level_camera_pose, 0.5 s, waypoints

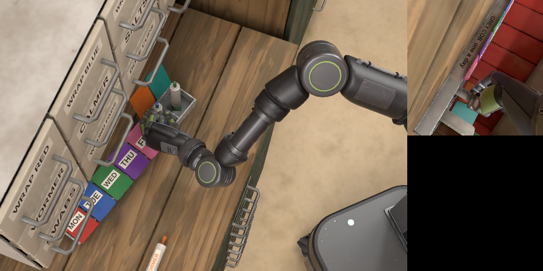R -101 1410 581, -11 31 94, -99 0 -12, 15, tips 16 34 113, 25 65 113, 7 66 114, -12 48 56, -26 46 51. Camera 1482, 0 93 35, 100 0 0
R475852395489531594401500488015t500500500i500500500m500500500r500500500l500500500

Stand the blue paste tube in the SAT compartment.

R475853395489531594401501488016t500498500i500501500m500502500
